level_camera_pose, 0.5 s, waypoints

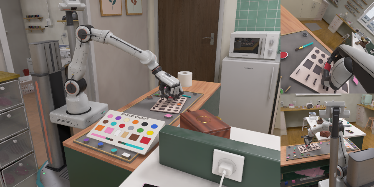R 173 505 1327, 1 100 1, 93 -1 -37, 14, tips 24 42 154, 25 91 156, 9 64 90, -14 60 80, -31 59 72. Base. Camera 535, -1 33 95, 100 4 0
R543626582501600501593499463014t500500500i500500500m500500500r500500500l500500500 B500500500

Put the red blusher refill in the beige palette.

R529626558500600500593500463000t500506498i501494498m500501499r500501499l501499501
